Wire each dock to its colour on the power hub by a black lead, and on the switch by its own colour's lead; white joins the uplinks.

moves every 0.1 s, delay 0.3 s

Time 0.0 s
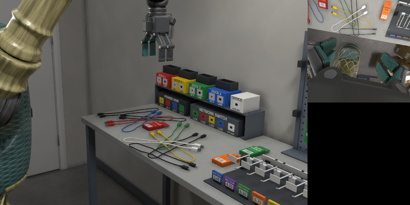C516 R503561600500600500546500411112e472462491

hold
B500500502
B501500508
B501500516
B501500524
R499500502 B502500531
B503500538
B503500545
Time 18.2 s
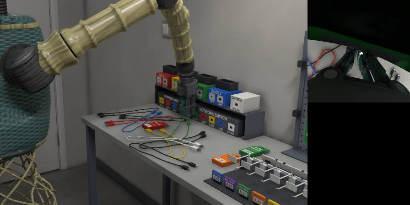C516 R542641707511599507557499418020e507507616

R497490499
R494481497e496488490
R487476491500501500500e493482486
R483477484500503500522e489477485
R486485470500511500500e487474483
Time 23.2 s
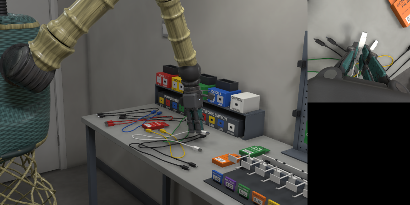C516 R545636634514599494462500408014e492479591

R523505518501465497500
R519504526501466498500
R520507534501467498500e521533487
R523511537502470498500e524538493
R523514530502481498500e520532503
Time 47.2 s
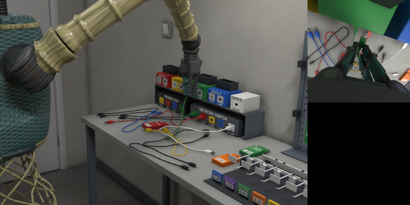C516 R541615699501600500556500417014e502493605

R505499504
R506499504
R506499504
R507499504
R508500505
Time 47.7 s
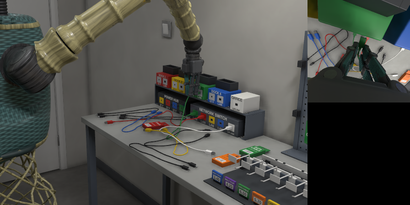C516 R543615700500600500556500417014e502495606

R508500506
R506500504
hold
R506500504
hold
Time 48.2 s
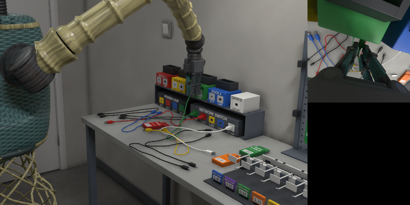C516 R545615701499600499556500417014e503496608

hold
R504500503
R501500501501500499514
hold
R499500500
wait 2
R498492499
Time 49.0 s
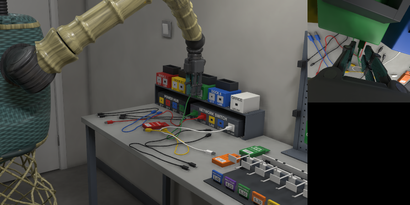C516 R545615702499600500556500417028e503496608

R495483497500500500522
R487479491e492485485
R478482485500502499500e490482481
R475491476500505500500
R477500467500509500500
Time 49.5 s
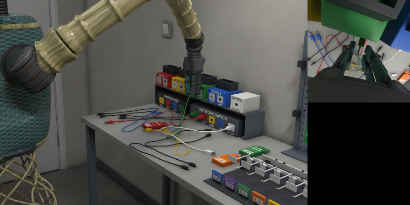C516 R544612701500600500556500417029e501494606

R488509455500514501500
R500515447500518501500e495491469
R509519442499522501500e497495470
R513520441499525501500e497496473
R514519444499526500500e497496476
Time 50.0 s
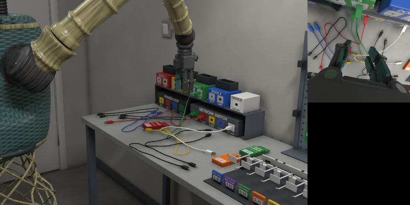C516 R534609685501600501545500411050e495483593

R515518443499526500500
R515519443499526500500
R515519443499526500500e497499481
R514520443499525500500e499502480
R515519443499523500500e500503480
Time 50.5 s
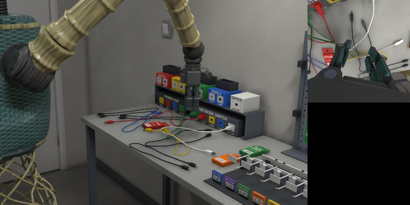C516 R540618657500600500506500400050e494481578

R514517448499518500500e501503482
R512516454499514500500e502505483
R509512467499510499500e501504487
R506507478499506499500e500503492
R502503489e500500497
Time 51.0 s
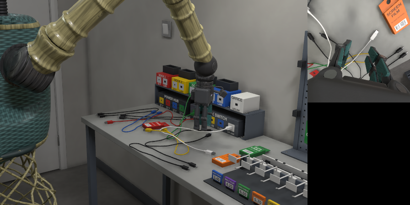C516 R549630623499600500458500409050e494483566

R500500497e500499501
R500499501500500500500e500499502
hold
hold
R498507501499503499476
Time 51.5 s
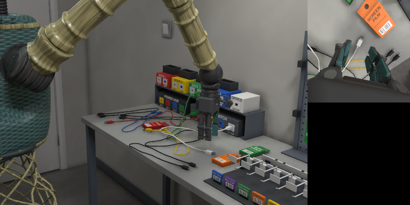C516 R552634612500600500449500414050e494484561

R496517503499506499500
R495529504499509498500
R496535503499510498500
R497529501499507499500e512512525
R499516500e507508510
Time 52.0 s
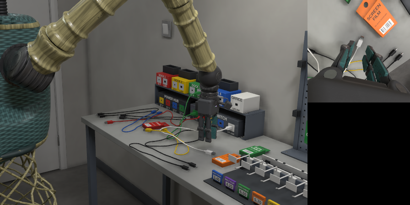C516 R551638613500600499445500416026e496485566

R499505500e503503503
R499500500500500499500e501501501
hold
R499500501500500500474
hold
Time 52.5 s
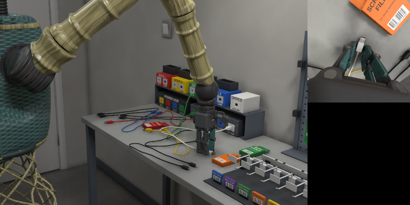C516 R550650614502600498437500422026e501489577

hold
R500499500
hold
hold
hold
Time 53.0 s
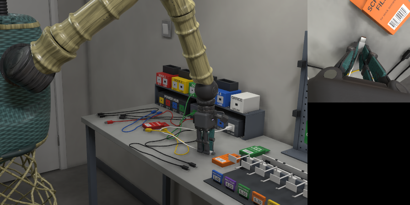C516 R550650614502600498437500422014e501489577

R499488500
R500474500500497500500
R502456501500488500500
R505447501500478500500e478482459
R514449500500472500500e484492453
R524457500500470500500e493504456
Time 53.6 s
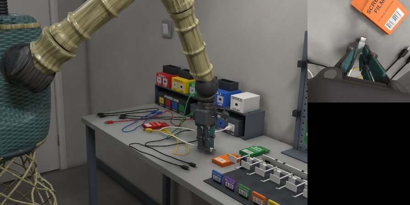C516 R551645614503600498438500421014e498486574

R532470505499470500500e504515467
R534480512499470500500e512521480
R526486525500470500500
R515490537500469499500
R506493547500469499500
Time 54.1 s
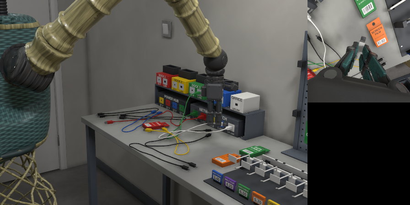C516 R560620615504600499483500401014e492484553

R502494553501469499500e516514519
R509497553501474500500e519518524
R519500549501480500500e520520529
R522502536501489500500e516517526
R518502521e510511517
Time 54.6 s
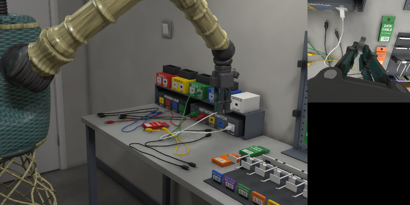C516 R567615635504600501540499408014e500492558

R510500507
hold
R500500500
hold
hold
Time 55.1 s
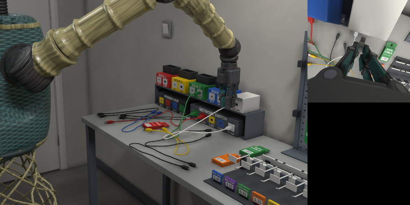C516 R576615651503600502557500418014e507500569

R499499500
hold
R499499500
R499499500
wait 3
R501499501
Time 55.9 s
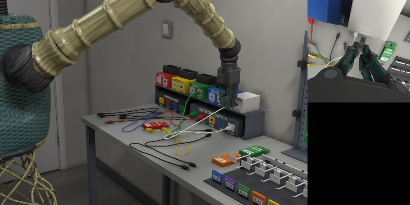C516 R576615651503600502556500417014e507499569

R503499502
R504499503
R504499503
R504499503
R504499503
R504499504
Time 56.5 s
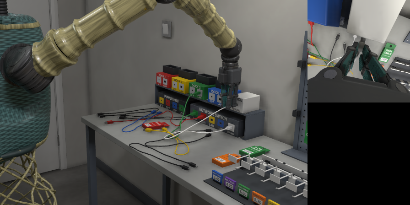C516 R578615652503600502556500417014e507500570

R505499504
R506499504
R507499505
R508500506
R508500506
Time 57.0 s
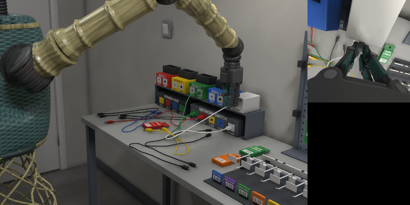C516 R579615653502600502556500417014e508501572

hold
hold
R503500502
R500500501501500498514
hold
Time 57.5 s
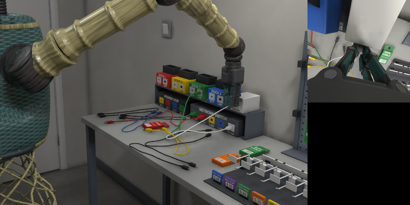C516 R580615654502600501556500417014e509502574

R499500500
hold
R499497499
R497489499
R493481496500500500522e494492489
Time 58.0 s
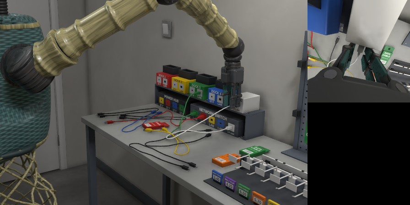C516 R580615654503600502557500418028e509501573

R483480490500498500500e490489479
R473484483500494500500
R461493482501485500500
R453502486501477500500
R451509496501471499500e493501470
